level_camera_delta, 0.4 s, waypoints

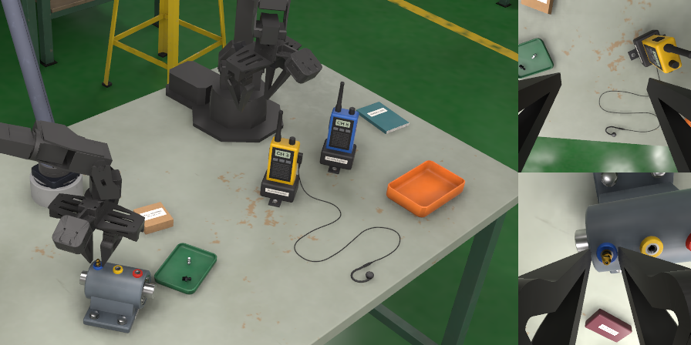R -185 986 1061, -3 100 -2, 96 3 -28, 21. L 63 812 1314, -6 100 4, 69 1 72, 66. Camera 1078, 5 59 80, 100 -9 0

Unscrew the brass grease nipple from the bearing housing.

R500500501500510500495 L500500500500500500500
